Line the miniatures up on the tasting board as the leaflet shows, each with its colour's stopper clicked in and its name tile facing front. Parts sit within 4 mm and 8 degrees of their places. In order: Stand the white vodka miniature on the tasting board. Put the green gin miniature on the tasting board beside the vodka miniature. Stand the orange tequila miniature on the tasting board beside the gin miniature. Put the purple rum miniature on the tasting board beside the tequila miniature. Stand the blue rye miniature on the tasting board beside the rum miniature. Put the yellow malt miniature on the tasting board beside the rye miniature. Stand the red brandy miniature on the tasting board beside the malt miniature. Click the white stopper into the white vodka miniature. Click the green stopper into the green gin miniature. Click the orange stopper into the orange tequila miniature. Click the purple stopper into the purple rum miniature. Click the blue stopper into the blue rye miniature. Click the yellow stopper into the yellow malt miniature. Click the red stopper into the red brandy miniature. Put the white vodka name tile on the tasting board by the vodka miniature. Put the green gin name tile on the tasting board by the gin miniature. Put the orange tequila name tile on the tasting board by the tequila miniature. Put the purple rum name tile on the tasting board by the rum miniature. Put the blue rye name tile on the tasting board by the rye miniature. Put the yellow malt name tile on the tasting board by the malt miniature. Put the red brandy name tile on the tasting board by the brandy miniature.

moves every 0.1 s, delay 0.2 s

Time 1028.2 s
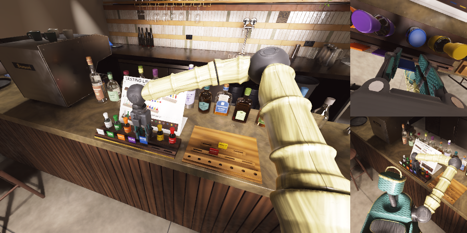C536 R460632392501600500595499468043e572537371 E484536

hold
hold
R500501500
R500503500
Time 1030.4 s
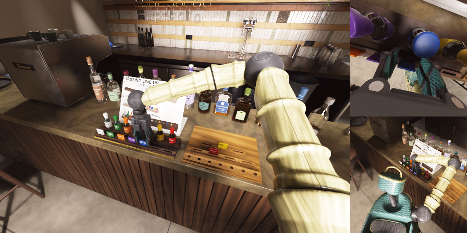C536 R460638392501600500595499468054e571540372 E484536

R510470494
R520466488
R533476480
R542491475
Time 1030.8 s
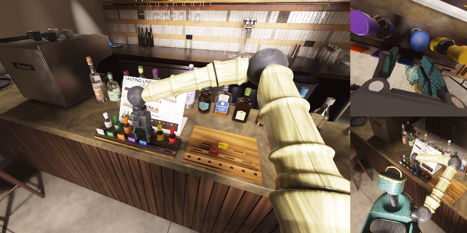C536 R463629390501600500595499468058e577534369 E484536

R547500474
R548502474
R550502477
R551502480
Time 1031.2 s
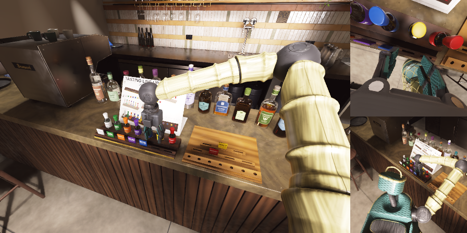C536 R483625379500600501595500468058e597532362 E484536

R552501486499500499500e552511477
R554502492
R554502498
R554501503
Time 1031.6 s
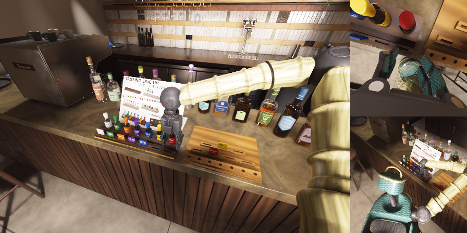C536 R505626373500600500595500468058e619536352 E484536

R554501509
R553502514
R552502517
R551502518
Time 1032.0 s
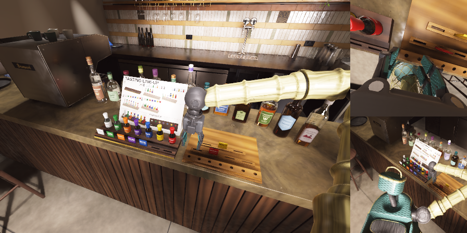C536 R528626376500600500595500468058e639543338 E484536

R551501519
R550501518e529521472
R545501517e522519477
R538502514e517515481
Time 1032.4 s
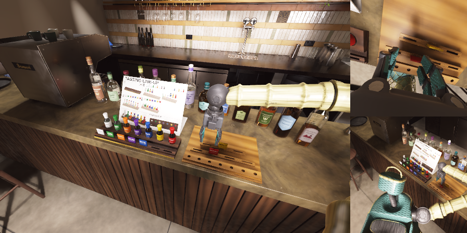C536 R547626383500600499595500468058e653551326 E484536

R527506511e510510488
R517510507e506507493
R508510503e502505498
R502508501e501504500
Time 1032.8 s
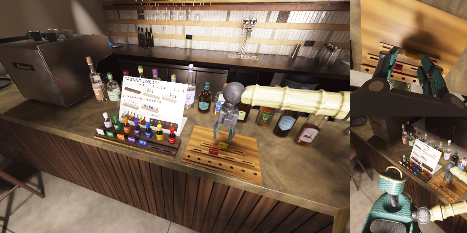C536 R561628388500600499595499468058e659556319 E484536

R500504500
hold
hold
hold
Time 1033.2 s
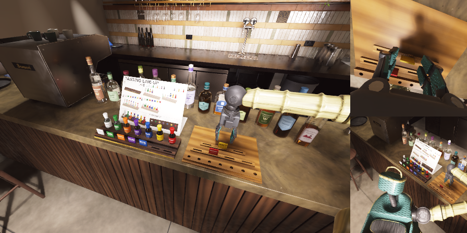C536 R562631389501600499595499468058e659557319 E484536

R499505500
R499512500
R500516500
R500517500
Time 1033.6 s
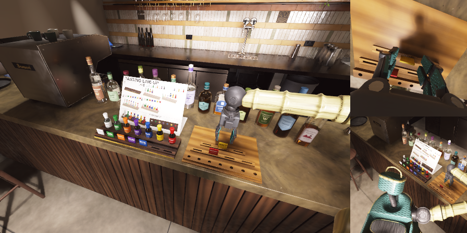C536 R562634389501600499595499468058e659558320 E484536

R499513499
R499508499
R499503499
hold
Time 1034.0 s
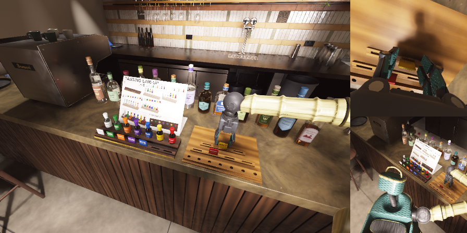C536 R562639389501600499595499468058e658559321 E484536

hold
R500500500500500500474
hold
hold
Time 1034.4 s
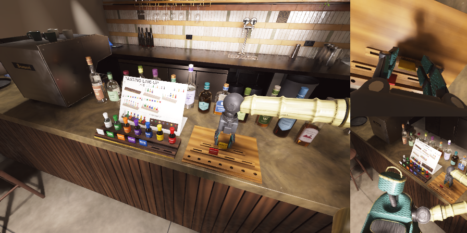C536 R563640389501600499595499468053e659559321 E484536

hold
hold
hold
R499490500
R497479499
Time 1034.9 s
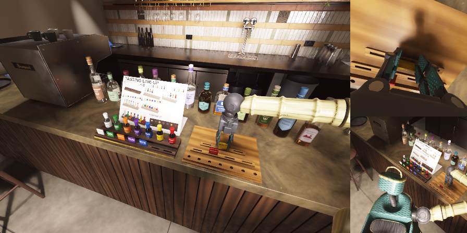C536 R563640389501600499595499468043e659559320 E484536

R487468496
R474464494
R459474491
R448490488
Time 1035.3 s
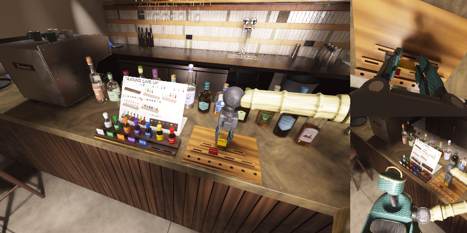C536 R557628388501600500595499468043e656554322 E484536

R444500488e465481535
R444502488
R444503487
R444503486
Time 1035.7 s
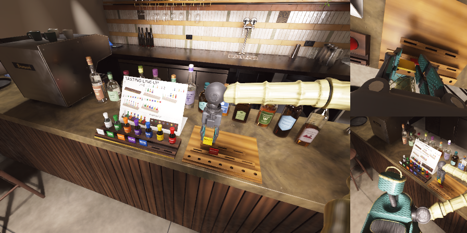C536 R535626383502600499595498468043e642545336 E484536

R443503486
R443503487e454488531
R443503489e451490530
R444503493e448492528
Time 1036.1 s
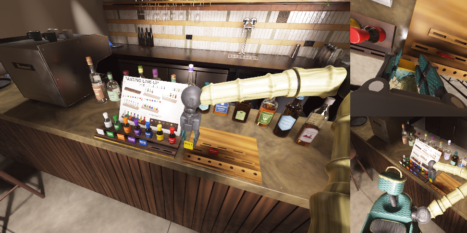C536 R508628376502600500595498468043e623538350 E484536

R445503503
R448503513
R455502521
R464504525
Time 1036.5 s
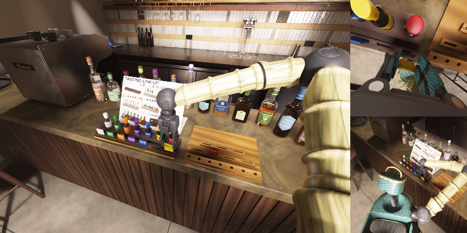C536 R486629379502600499595498468043e601534361 E484536

R475507521
R484511514
R492511507
R498508502
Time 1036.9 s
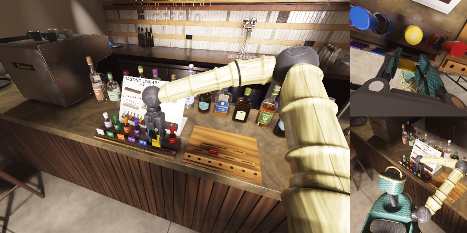C536 R476631386502600499595498468043e588536366 E484536

R500505500
hold
hold
hold
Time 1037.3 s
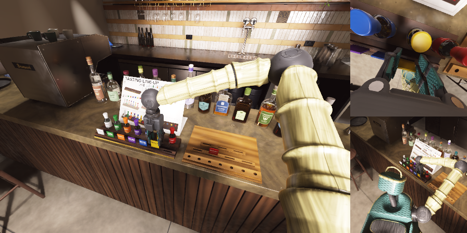C536 R476634387501600500595499468043e588537367 E484536

R500501499
R500502500
R500504500
R500505500
R500506500
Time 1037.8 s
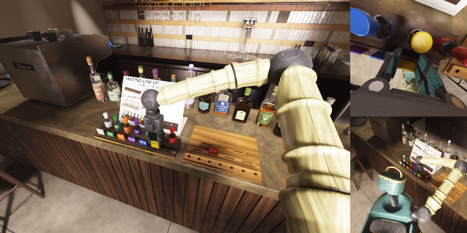C536 R476635387501600500595499468043e587537367 E484536

R500506500
R500505500
R499505499
R499503499
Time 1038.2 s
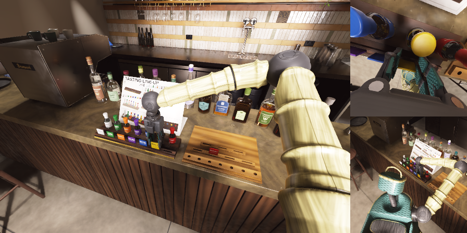C536 R476638387501600500595499468043e587538367 E484536

hold
R500500500
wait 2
R500500500501500500511
hold
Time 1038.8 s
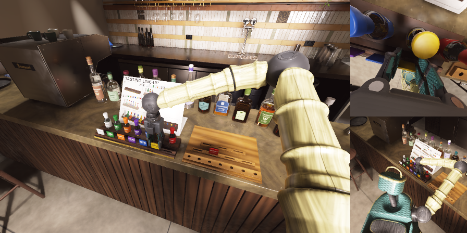C536 R476638387501600500595499468043e587539368 E484536

hold
hold
hold
hold
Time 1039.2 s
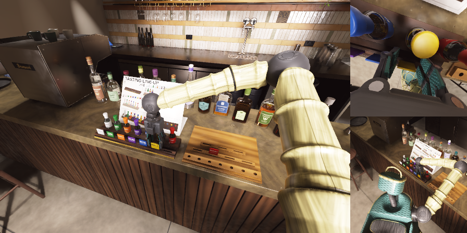C536 R476638387501600501595499468054e587539368 E484536

R499491499
R501481498500500500504
R509470494
R520466489
R533476484499500500500
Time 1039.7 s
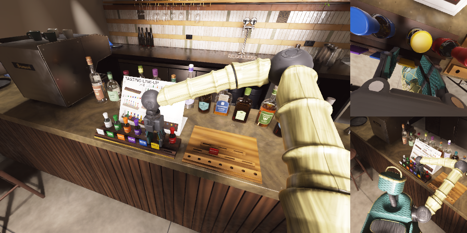C536 R477631385501600501595499468058e590535365 E484536

R544491480e545502482
R551500484e549509480
R554502491
R554502497
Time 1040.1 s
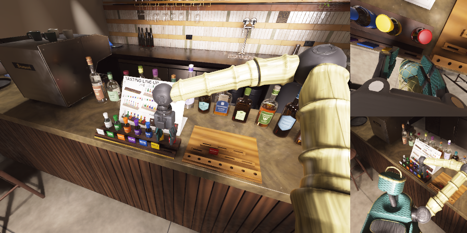C536 R497625378501600500595499468058e608534357 E484536

R555502500
R555503501
R555503501
R554502501
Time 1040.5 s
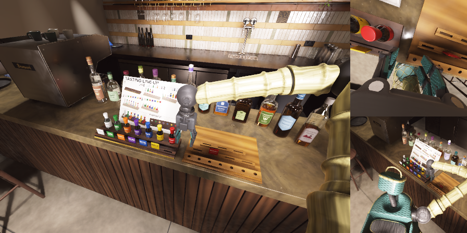C536 R518626378500600500595500468058e630539345 E484536

R552501501
R547502500
R541503501e529520473
R530506501e520518481
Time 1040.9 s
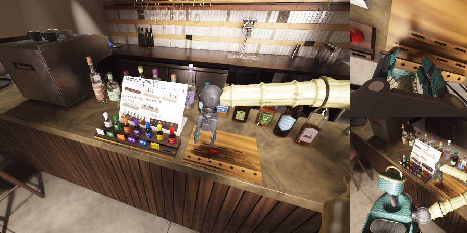C536 R539626379500600500595500468058e648547331 E484536

R519510501
R509511500
R502509500
hold
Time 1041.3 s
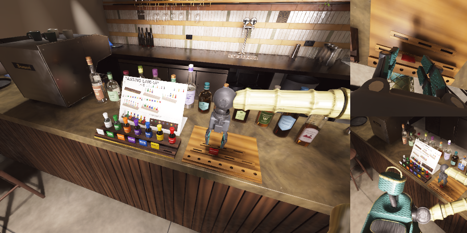C536 R549630379501600499595499468058e654553325 E484536

R499501500
hold
hold
R500505500
R500512499
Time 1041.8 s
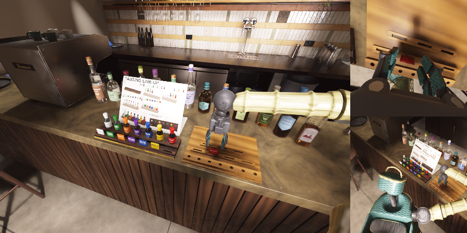C536 R549631379501600499595499468058e654553325 E484536

R499517499
R499517500
R499513500
R500508500
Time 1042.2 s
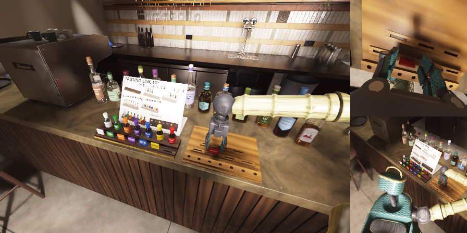C536 R549638379501600499595499468058e654554326 E484536

R500503499
hold
R499500500500500500474
R499500500
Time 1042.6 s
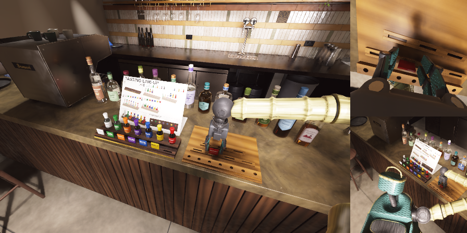C536 R549640379501600499595499468058e653555327 E484536

hold
hold
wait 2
R499490499
R496482499
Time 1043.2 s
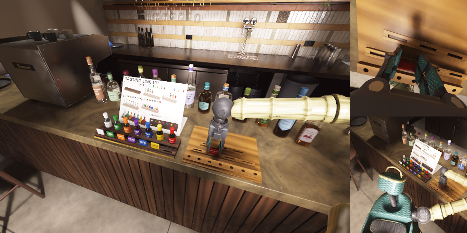C536 R549640379501600499595499468043e653555327 E484536

R478482497
R458487495
R446491494500500499500e460478537
R443494493e457481537
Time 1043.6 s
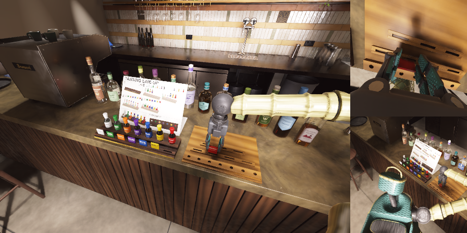C536 R542634378501600500595499468043e647549332 E484536

R444495492
R445496494
R444496497
R445496501
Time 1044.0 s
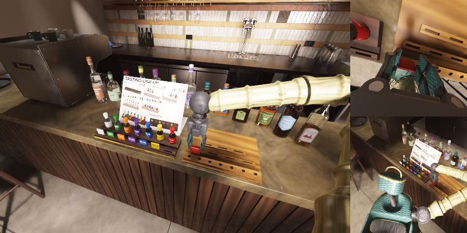C536 R519631375502600500595498468043e628540348 E484536

R453496509
R462497515e464498519
R473502515
R483508511
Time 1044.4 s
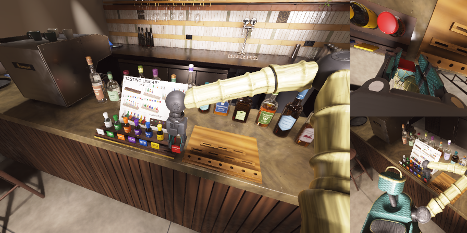C536 R498630377502600499595498468043e609536358 E484536

R492510506
R498508502
R500504500
hold
